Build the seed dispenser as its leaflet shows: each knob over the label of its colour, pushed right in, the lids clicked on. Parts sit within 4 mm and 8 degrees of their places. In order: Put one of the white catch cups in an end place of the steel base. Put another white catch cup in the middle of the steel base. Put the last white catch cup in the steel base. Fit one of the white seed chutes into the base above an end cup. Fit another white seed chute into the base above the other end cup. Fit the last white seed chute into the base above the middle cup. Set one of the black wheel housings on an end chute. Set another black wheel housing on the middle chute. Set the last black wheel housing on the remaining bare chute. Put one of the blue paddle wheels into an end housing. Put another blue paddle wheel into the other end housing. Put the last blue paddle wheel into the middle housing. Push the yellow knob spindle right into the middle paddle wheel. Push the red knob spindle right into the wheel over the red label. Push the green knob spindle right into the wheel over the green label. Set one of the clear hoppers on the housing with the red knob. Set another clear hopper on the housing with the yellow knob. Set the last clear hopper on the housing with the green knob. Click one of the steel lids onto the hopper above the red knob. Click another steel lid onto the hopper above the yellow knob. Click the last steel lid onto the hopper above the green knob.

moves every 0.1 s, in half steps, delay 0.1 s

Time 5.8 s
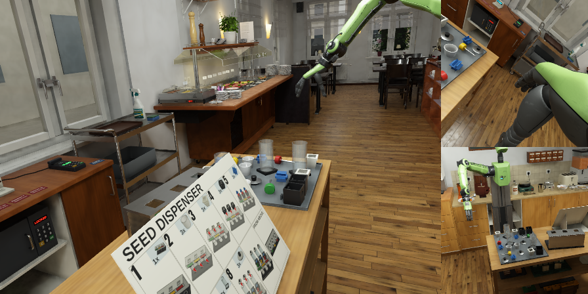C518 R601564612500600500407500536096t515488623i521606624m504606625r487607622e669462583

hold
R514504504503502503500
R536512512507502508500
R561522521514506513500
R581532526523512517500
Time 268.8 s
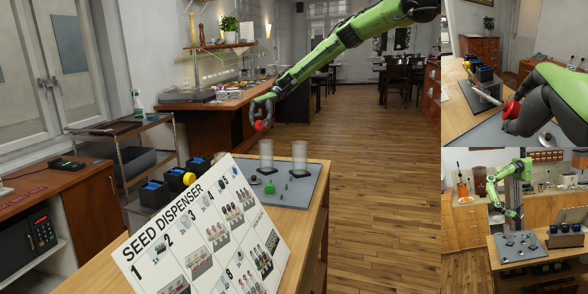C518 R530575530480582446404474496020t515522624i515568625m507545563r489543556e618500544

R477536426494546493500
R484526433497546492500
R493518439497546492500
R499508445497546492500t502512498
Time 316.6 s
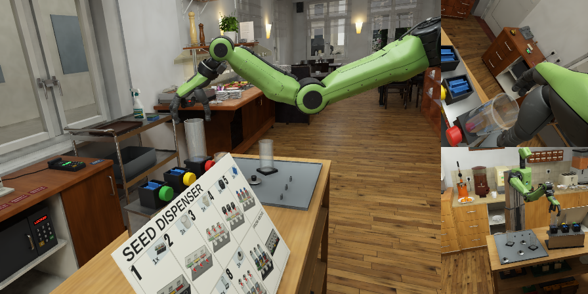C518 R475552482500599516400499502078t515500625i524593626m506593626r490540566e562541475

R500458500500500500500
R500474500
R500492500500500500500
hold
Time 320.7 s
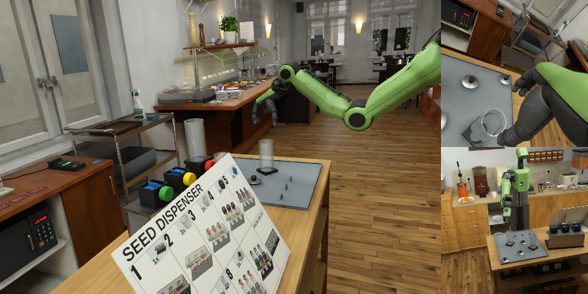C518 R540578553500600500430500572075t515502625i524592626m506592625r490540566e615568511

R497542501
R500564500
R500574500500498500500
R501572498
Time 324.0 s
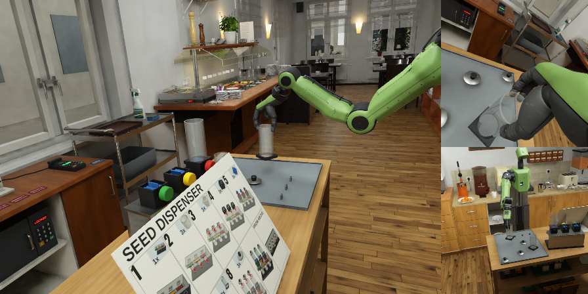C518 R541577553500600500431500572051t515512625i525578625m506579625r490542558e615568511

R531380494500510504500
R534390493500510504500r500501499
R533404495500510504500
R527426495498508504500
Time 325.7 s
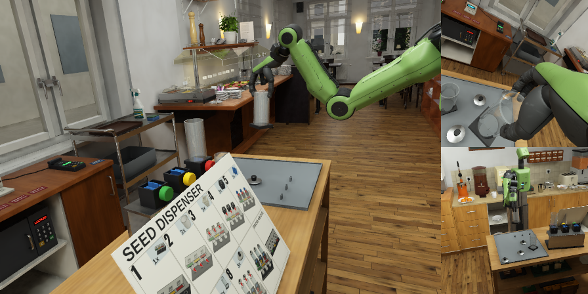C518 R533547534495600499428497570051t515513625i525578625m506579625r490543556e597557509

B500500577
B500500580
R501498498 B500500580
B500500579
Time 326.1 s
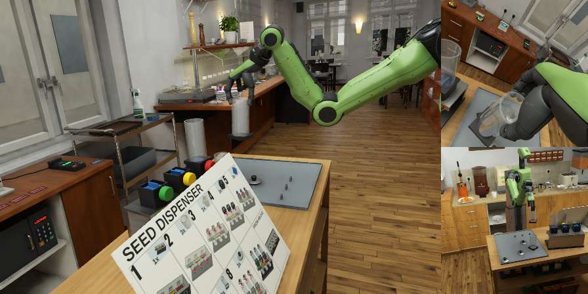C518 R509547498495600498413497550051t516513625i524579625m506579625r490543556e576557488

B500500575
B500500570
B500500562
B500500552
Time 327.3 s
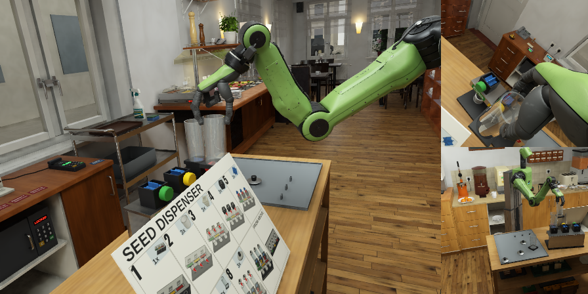C518 R493547445496600497402497519051t516513624i524579625m506579625r490543556e561557460

hold
Rt501530494i499485498
hold
hold
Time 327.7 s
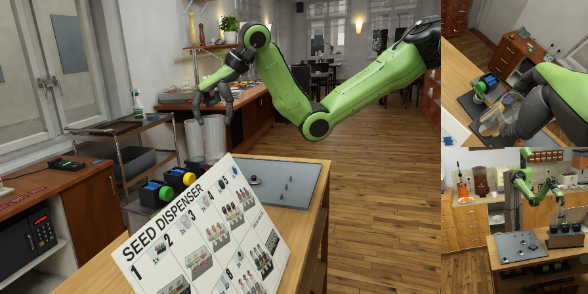C518 R493547445496600497402497519051t516513625i524579625m506579625r490543556e561557460

R481500507501502498500
R460502515500504496500
R437502526501506494500
R422504535501506494500
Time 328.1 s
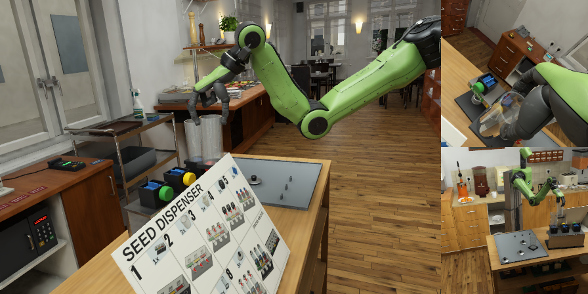C518 R488547447498600497402499521051t515513625i524579625m506579625r490543556e558553460

R417504541500508496500
R418504544497508497500
R430504543496508498500
R440504539496506498500
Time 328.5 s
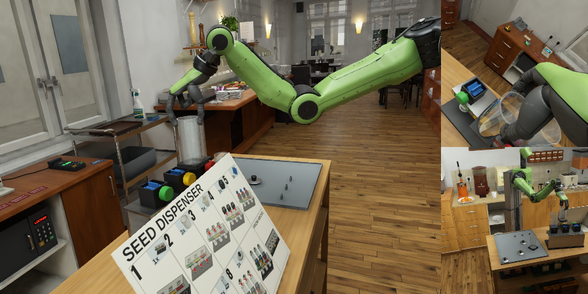C518 R473548454502600496403503526051t515513625i524579625m506579625r490543556e554543461

R455504532497504501500
R467500524497504501500
R483500514499502502500
hold
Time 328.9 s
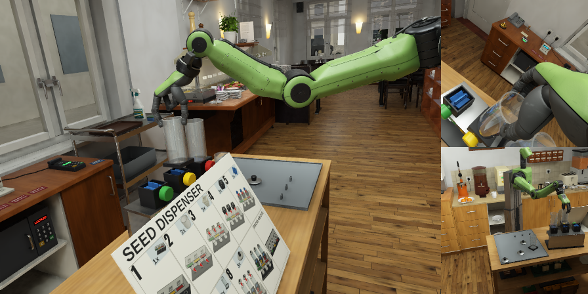C518 R463549462503600493405505529051t515513625i524579625m506579625r490543556e550532463

hold
hold
R499508497
R497516497
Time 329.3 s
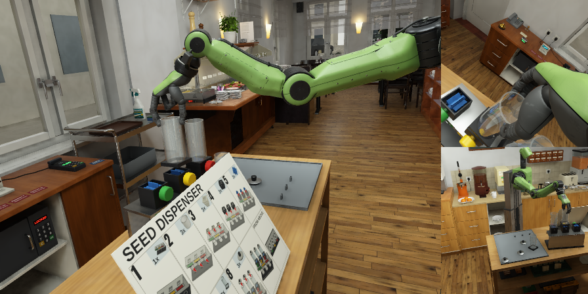C518 R462549462503600494404504529051t515513625i524579625m506579625r490543556e550533463

R500518496
R499512497
R501506498
hold
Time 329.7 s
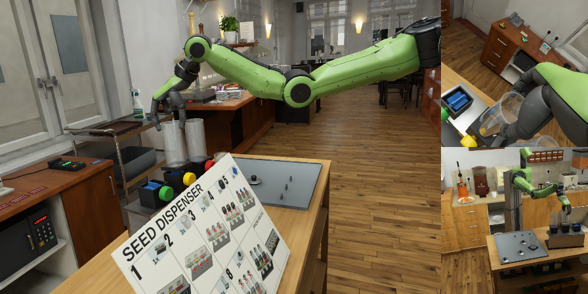C518 R462553461503600494404504529051t515513625i524579625m506579625r490543556e551534463

hold
hold
R500502500
R500504500
R500504500
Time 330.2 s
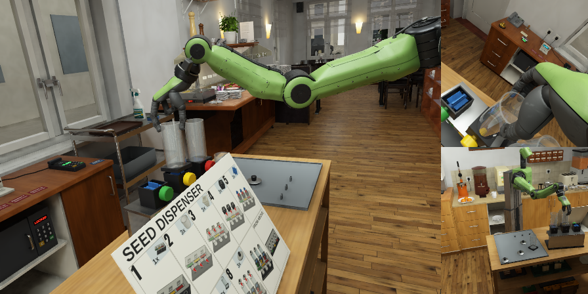C518 R462553461503600494404504529051t515513625i524579625m506579625r490543556e551535463

R501504498
hold
R502502496
R502500495
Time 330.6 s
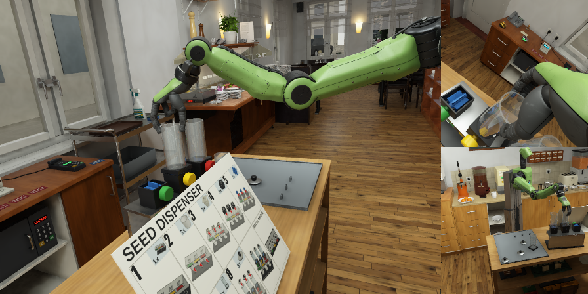C518 R462554461503600494404504529051t515513625i524579625m506579625r490543556e551535463

R502502495
R502502495
R502502496
R502502496
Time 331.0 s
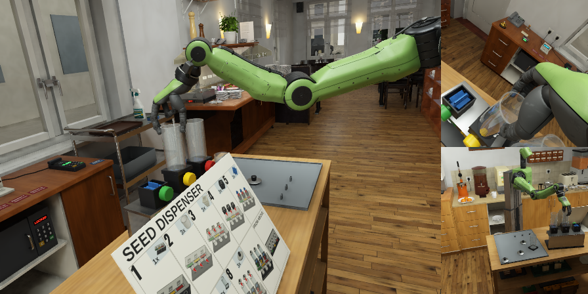C518 R462555460502600494404504529051t515513625i524579625m506579625r490543556e551536462

R501502498
R503504499501498503500
R504504500503498503500
R504504500503498503500
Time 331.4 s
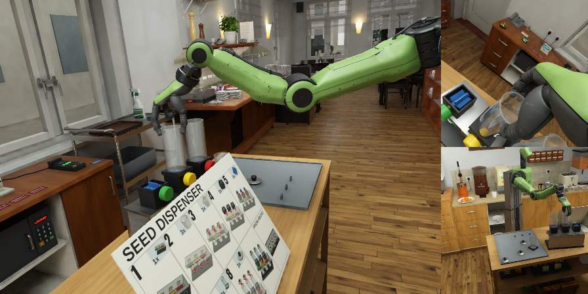C518 R462556460501600495404503529051t515513625i524579625m506579625r490543556e552537462

R504502500
R503502499501500503500
hold
R500500500
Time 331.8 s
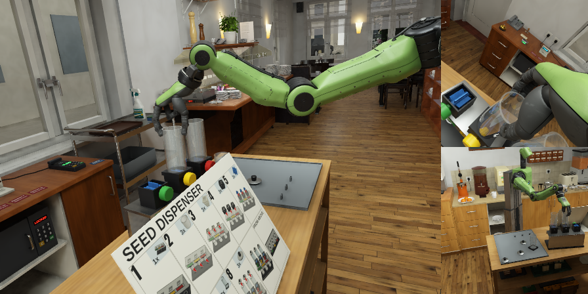C518 R463556460499600496404501528051t515513625i524579625m506579625r490543556e552540463

hold
Rt502523496i498488498m500488497
Rt500508499i499496499m500496499
Rt500499500i500501500m500501500
Rt500498500i500502500m500502500
Rt500497500i500503500m500503500
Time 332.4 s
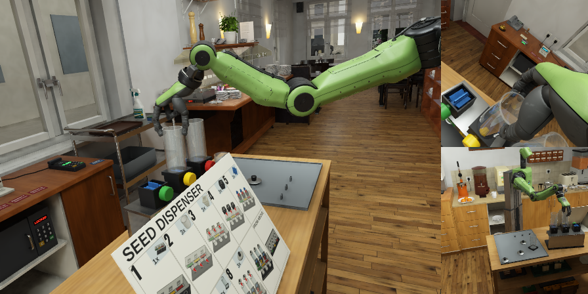C518 R463556460499600496404501528055t515510624i524580625m506580625r490543556e553540463

Rt500497500i500504500m500504500
Rt500490500i500511500m500511500r500498504
Ri500511500m500511500r500499505
Rr500499505
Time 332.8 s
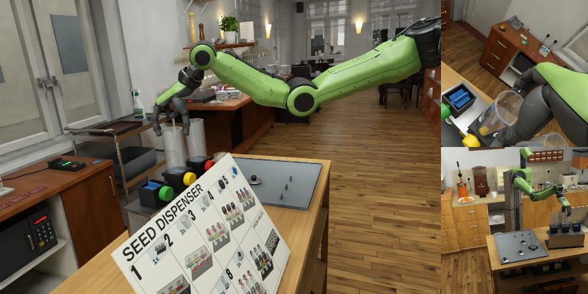C518 R463556460499600496404501528070t515504625i524588625m506588625r490541558e553540463

Rt500498500r500499506
R500498500r500499505
R500486500
R500472500
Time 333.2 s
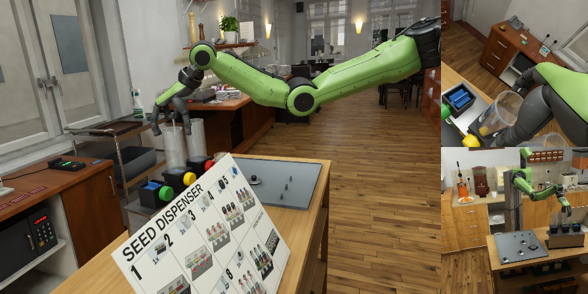C518 R463556460500600496404501528079t515500625i524593625m506593625r490540565e553540463

R500456500498500499500t500501500
R501450503
R505456513497506501500
R510472527495514502500
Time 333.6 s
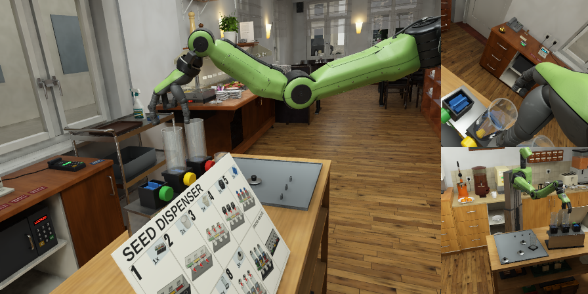C518 R463547460500600494404501528078t515500625i524593625m506593625r490540566e551535463

R516486547491528500500
R521496565488538501500
R529502581486550502500
R536506594485556504500
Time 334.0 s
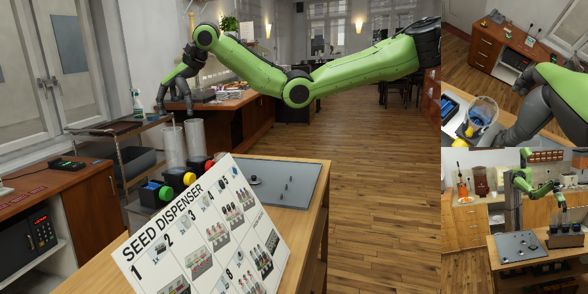C518 R467544471496599488412503548078t515500625i524593625m506593625r490540566e551535468

R540506600486560507500
R542510596490558508500
R540520585491554509500
R539532573495550511500
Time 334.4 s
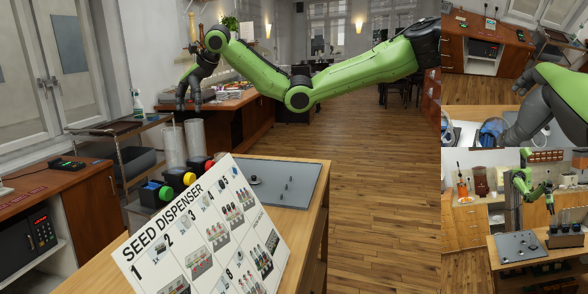C518 R474546490484597483440505580078t515500625i524593625m506593625r490540566e556541480

R539550568499548513500
R543566568500550515500
R551580572502552519500
R556586574504550520500
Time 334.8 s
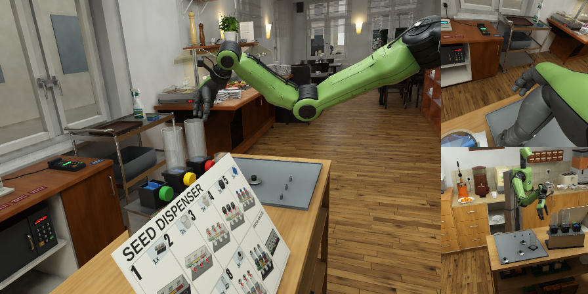C518 R482557505469595490472501596078t515500625i524593625m506593625r490540566e565550492

R554582569506544520500
R549572560506536520500
R540556547505528518500
R531542534503520512500
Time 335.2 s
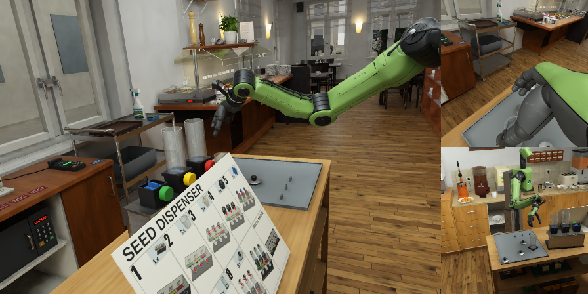C518 R492573519455589504501495600078t515501625i524593625m506593625r490540566e580559505

R516524518501510507500
hold
hold
hold
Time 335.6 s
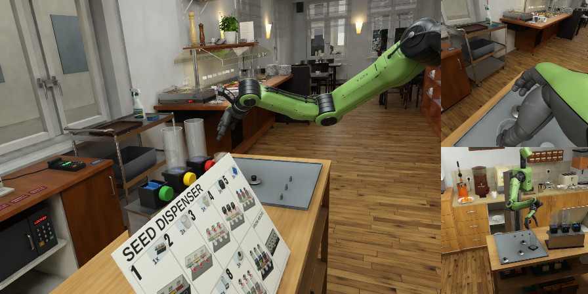C518 R495577523451587508508495600078t515501625i524593625m506593625r490540566e586561509

R501520498t500502500i499498500m500498500
R500544500497498501500t500507500i499496500m500496500r500500499
R498566499496498500500t500502500i500498500m500498500r500500501
R498574499496498500500t499499500i500501500m500501500
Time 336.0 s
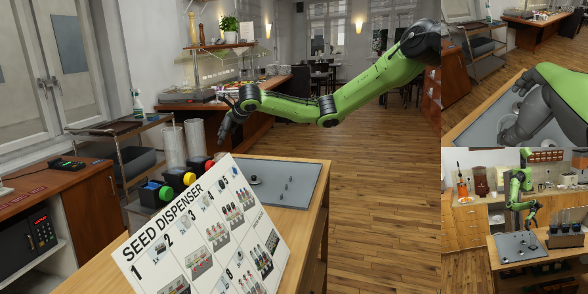C518 R495583523450587507507496600071t516504625i523591625m506591625r490540565e587562509

R501572498496498500500r500500501
R503560499496498500500
R502542501497498501500t500499500
R500528500497498501500
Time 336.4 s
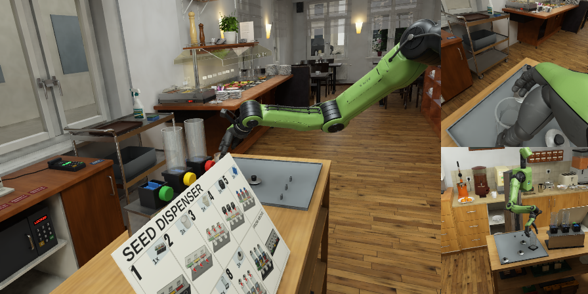C518 R495597522450587503505500600075t515502625i524592625m506592625r490540566e590567507

R500516500
hold
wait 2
Rt500504500i500495500m500495500
hold
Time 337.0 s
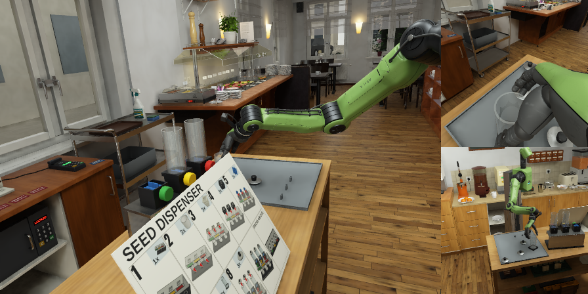C518 R495600523450587502505500600075t515502625i524592625m506592625r490540566e591568507

Ri500495500m500495500
Rt500503500i500495500m500495500
Rt500503500i500495500m500495500
Rt500503500i500495500m500495500
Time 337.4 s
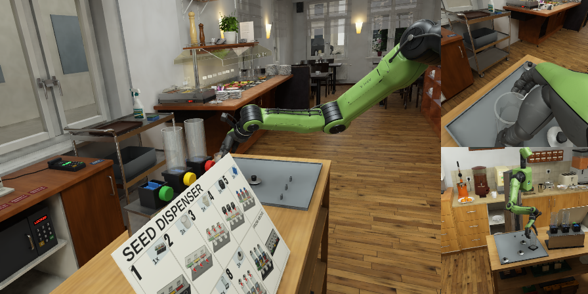C518 R495600523450587502505500600064t515506625i523585625m506585625r490540566e591568507

Rt500503500i500495500m500495500
Rt500504500i500495500m500495500
Ri500495500m500495500
Rt500499500i500499500m501500500
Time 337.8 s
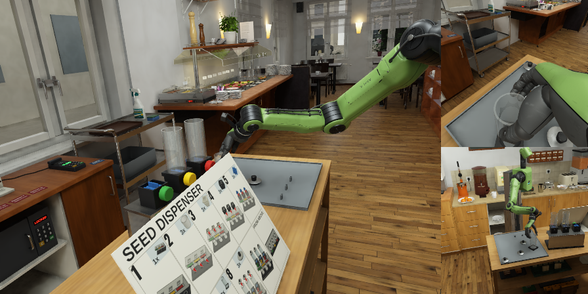C518 R495600523450587502505500600055t515509625i524579625m506580625r490540566e591568507

Rt500510499i500496500m500496499r500500499
Rt501522497i499491499m500491498r500500497
Rt502531495i499486498m499486497
Rt502528495m500486496r500500497
R501492498t502530494i499483497m500483496r500500497
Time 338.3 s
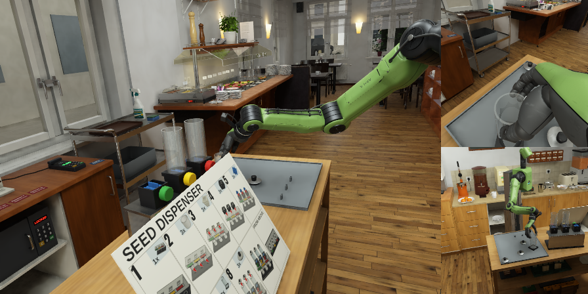C518 R495600523450587502505500600052t515512624i524578625m506579625r490540564e591568507

R501478498502500501500
R501454498504502500500r500500497
R501428498504504500500
R495404496505504498500i498485497r500501497
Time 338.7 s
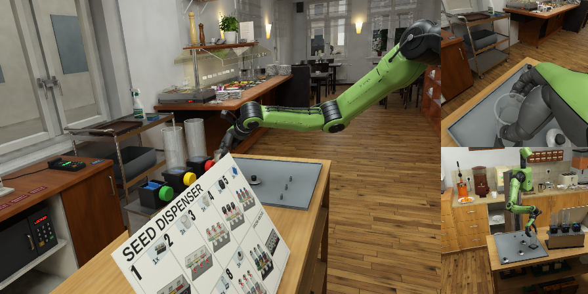C518 R495594522450587504505498600051t515511624i524577625m507578625r490540560e590565508

R487386490
R480378482501498498500
R471374476496494498500t503531494r500501498
R468374474492492498500
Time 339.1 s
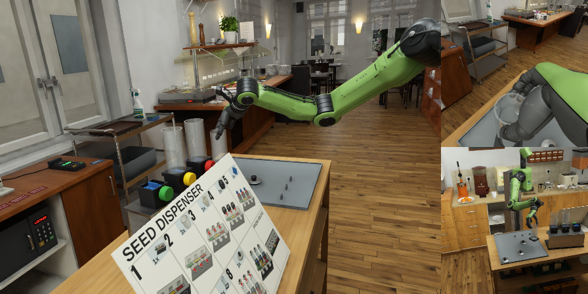C518 R493574521451587506506497600051t515511624i524577625m507578625r490541558e583560507

R467374472489488499500
R468376468488486501500
R470376469488482501500
R473378468489480504500
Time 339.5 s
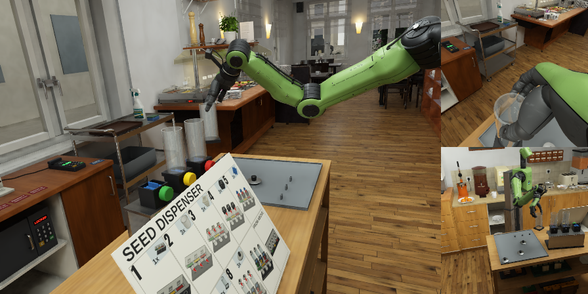C518 R485544514452587494497505600051t516511625i524577625m507578625r490542556e566545498

R474382466489478504500
R473398463491478505500
R471418458491476505500
R465444442494474504500
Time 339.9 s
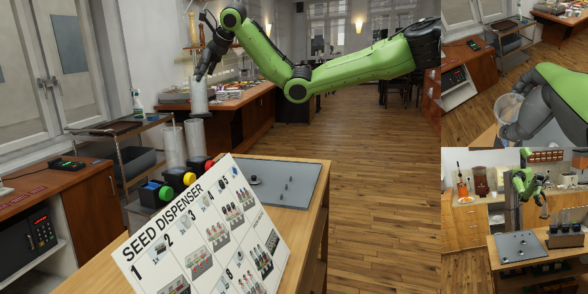C518 R480522506451585480481512597051t516511625i524577625m507578625r490542556e557532491

R454464424495472502500
R446478407495468502500
R439486393496466500500
R439490384497464501500
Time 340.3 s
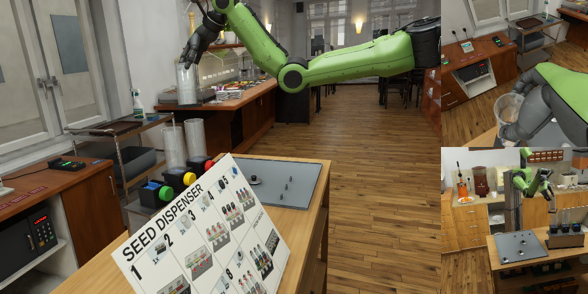C518 R471515492455584468463515592051t516511625i524577625m507578625r490542556e552526482

R440492382500464504500
R442492381501464507500
R448494384503466508500
R453498395503470508500
